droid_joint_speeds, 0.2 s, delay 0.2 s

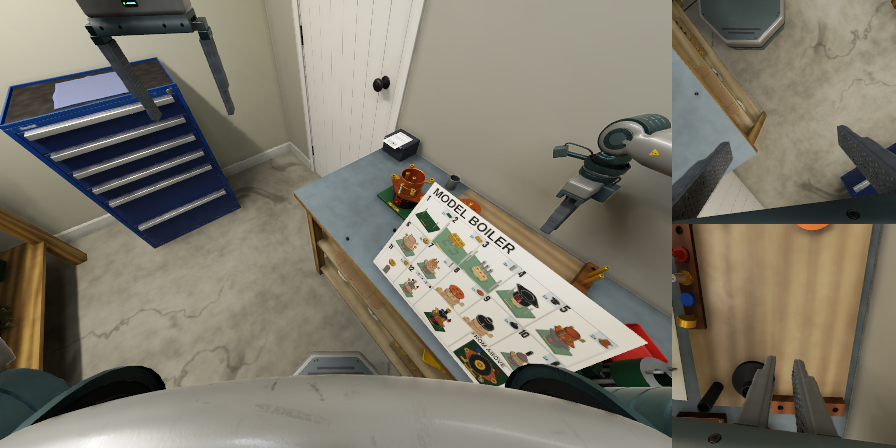R joints 90 77 -98 94 -91 91 -12, 492 -603 152, -15 -6 -99, 48 -88 -2, 21. L joints 127 45 -107 99 -63 97 -119, 567 275 443, 0 0 -100, -16 99 0, 128. Torso joints 743. Base. Camera 129 -2 659, 59 0 -80, 0 -100 0

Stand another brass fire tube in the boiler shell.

[-0.13, 0.34, 0.04, -0.26, -0.03, -0.18, -0.82, 0.83, 0.00, 0.00, 0.00, -0.01, 0.00, 0.00, -0.01, 0.00, 0.000, 0.000, 0.000, 0.00]
